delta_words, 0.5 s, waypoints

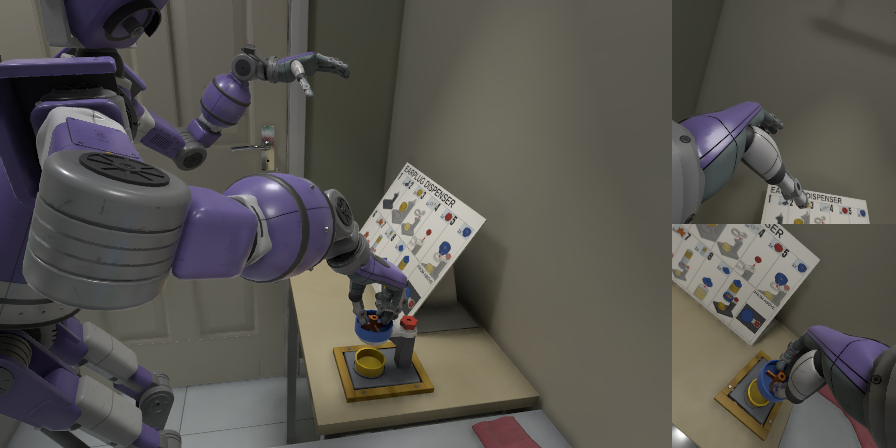R 87 408 559, 1 100 2, 93 -2 37, 19, tips 15 30 124, 24 65 125, 6 64 125, -10 41 61. L -17 80 1060, 70 41 -58, -71 52 -48, 96, tips 15 12 123, 21 -106 124, 4 -106 125, -13 -107 122. Base. Camera 532, 2 40 92, 100 -6 0

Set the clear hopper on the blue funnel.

R left 8 up 23 away 23 tipaway 2 cw 3 tipleft 1 open 22t499486500i500512500m500513500r500500505 L near 1 tipaway 0 B500500500
